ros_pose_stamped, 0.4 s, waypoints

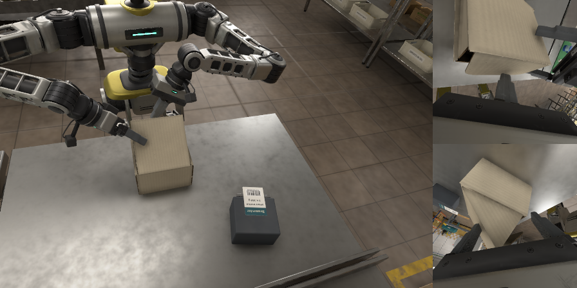R 377 -117 144, 7 64 -76, -81 -40 -42, 107. L 327 -32 157, 7 -54 -84, -9 -84 53, 0. Base. Camera 940 -164 745, -57 34 -75, 39 91 12
right_pose: {position: {x: 0.3768, y: -0.1167, z: 0.1440}, orientation: {x: -0.828, y: 0.442, z: 0.128, w: 0.320}}
right_gripper: {position: 0.1075}
left_pose: {position: {x: 0.3266, y: -0.0321, z: 0.1574}, orientation: {x: 0.959, y: -0.033, z: 0.046, w: 0.279}}
left_gripper: {position: 0.0000}
base: {forward: 0.0000, left: 0.0000, turn_left: 0.000}

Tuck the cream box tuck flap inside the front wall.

right_pose: {position: {x: 0.3748, y: -0.1162, z: 0.1419}, orientation: {x: -0.832, y: 0.438, z: 0.128, w: 0.317}}
right_gripper: {position: 0.1074}
left_pose: {position: {x: 0.3444, y: -0.0346, z: 0.1397}, orientation: {x: 0.959, y: -0.019, z: 0.108, w: 0.262}}
base: {forward: -0.0004, left: 0.0000, turn_left: 0.000}
